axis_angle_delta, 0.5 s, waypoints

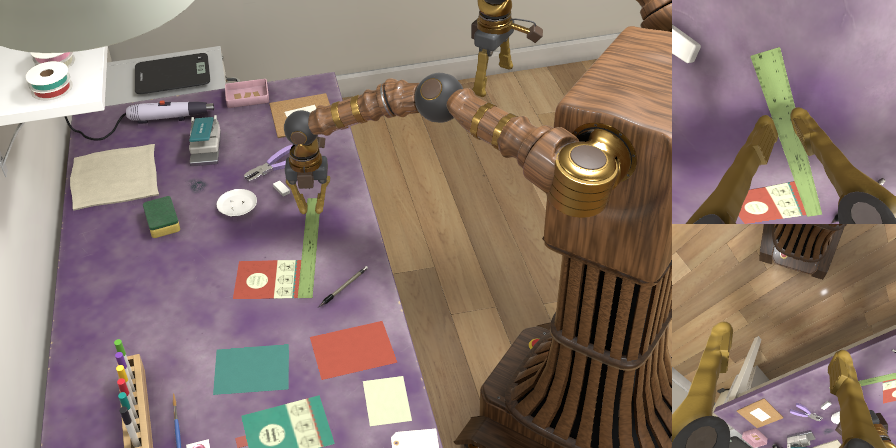R 358 -35 272, -1 0 -100, 0 100 0, 100. L 615 289 39, -1 1 -100, -83 -55 0, 17. Camera -392 1417 1360, 47 -57 -67, -81 -59 -7

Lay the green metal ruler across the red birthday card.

right position: 0.0 0.0 0.0
left position: -0.5 1.0 -2.7; rotation: -0.17 -0.99 0.05 0.3
